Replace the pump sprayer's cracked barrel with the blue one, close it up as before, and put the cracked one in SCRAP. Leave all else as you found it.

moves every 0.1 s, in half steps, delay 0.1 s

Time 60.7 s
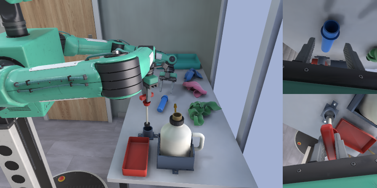C528 R503616450500600500555500417019e483546360 L535654539480581444594500467060e455588570

hold
hold
L498496496
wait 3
R500524500 L494522498
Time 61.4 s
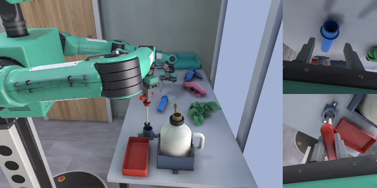C528 R503617450500600500555500417019e483546360 L535654539480581444594500467060e455588570

R502548504 L492544496502500498500
R502564504 L494548494
R500560500e504530508 L496534496e510514482
R498546498 L496524498e512508482
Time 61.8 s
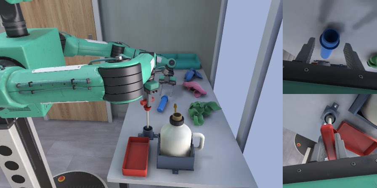C528 R504627451500600499555500417019e484553362 L535663539480581445594500467060e455592568

R496524498 L496516498
R496510498 L496508498
hold
L498498498
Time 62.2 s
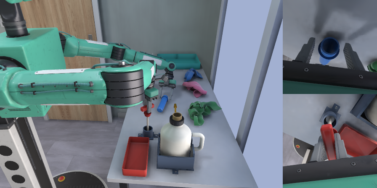C528 R504633451500600500555500417019e484554362 L534666539481581445594500467060e456592567

L498498498500500500463
hold
hold
hold
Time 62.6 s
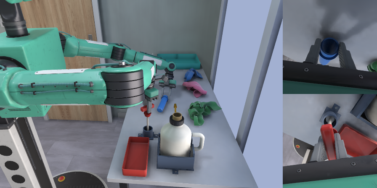C528 R504632451500600500555500417019e484554362 L534666539480581445594500467035e456592567

R498498498
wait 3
R498498498502500500526 L498466498
R498492498 L498430498
R498462496 L498398500508506496500
R498428496500504498530 L498390500518514494500e499438522
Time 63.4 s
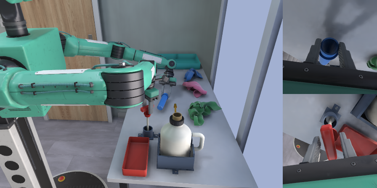C528 R504631451500600500555501417045e484553361 L535657539481582446594500466035e454587572

R506402486500522498500 L502404504532526485500e504430514
R517392474500546500500 L504430506543538477500
R531416457500576502500 L508450506549544471500
R539450447500600502500 L510462506549546465500
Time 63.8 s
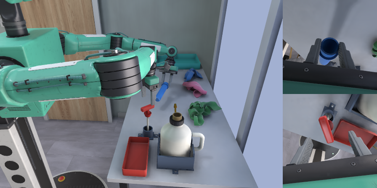C528 R506611447500600501534501406075e481542356 L535640540484595473584499446035e454573575

R542478441498612500500e485474468 L514466508545546461500
R540492441498614500500 L514464506541544457500
R540496443500614500500 L516464504537544453500
R542500441500614500500 L518464502533544451500
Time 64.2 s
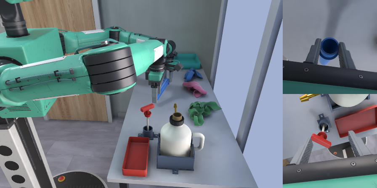C528 R516607435500600500454500411075e478538349 L539632542510599508562500422035e449566580

R542500441500614500500 L520464499529544449500
R542500441500614500500 L520462495525544445500e459490533
R542500443498614500500e492490486 L518462494520544443500
R541502445498610500500e494490490 L516460492514544444500
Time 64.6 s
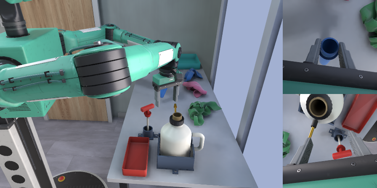C528 R524607424500600501406500465075e476537345 L543626542546587518537500407035e442565586

R533512455500590500500e498500492 L512466490509538452500
R521524467500566500500 L508476492505528464500
R512518482500536500500 L506486494503516480500
hold
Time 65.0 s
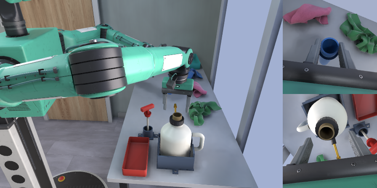C528 R531610415500600501405499531075e475536342 L546619540576564508510500401035e432566592

R498498496
hold
hold
hold
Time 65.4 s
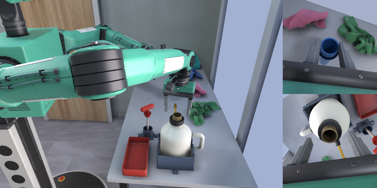C528 R532611414500600500407500536075e475536342 L546619540578562506507500400035e431566593

hold
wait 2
R498522500
R500542500
R500544498
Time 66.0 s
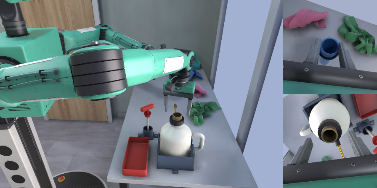C528 R532614414500600500406500535075e476539343 L546619540578562506508500400035e431566593

R498532498
R496522498 L496496498
R496518498
R498510498
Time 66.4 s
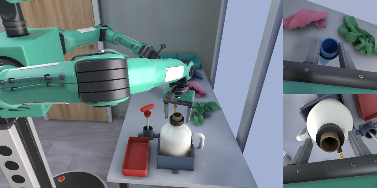C528 R532620414500600500407500535075e477541343 L546619540578562506507500400035e431566593

hold
hold
R498498498498500498469
hold
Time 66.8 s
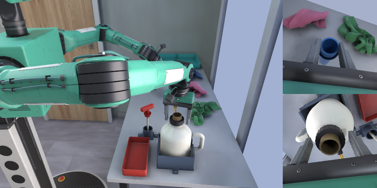C528 R533622414500600500407500536073e477542343 L546619540578562506508500400035e431566593

R496498500500500500500
hold
R498498498
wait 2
R498498498500450500500
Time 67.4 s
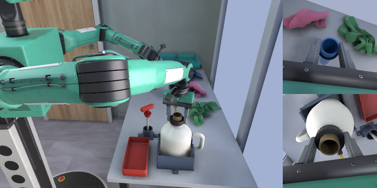C528 R533622414500600499407501536055e477542343 L546619540578562506508500400035e431566593

R498498498500400500500
R498496500502380502500
R498496498502380502500
R496496498502378500500e502510500
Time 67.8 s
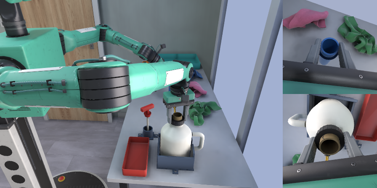C528 R533622414500600499409500458055e477545342 L546619540578562506507500400035e431566593

R496498498500378500500
R498496500500378500500
R498496498500378502500
R498496498500378500500
